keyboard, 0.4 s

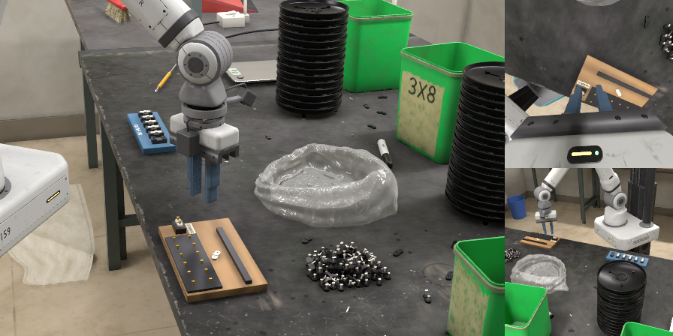R -63 540 1085, -1 100 1, 74 1 -68, 26. Camera 1385, 1 42 91, 100 -3 0

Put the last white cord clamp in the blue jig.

> d20 f20 s62 e13
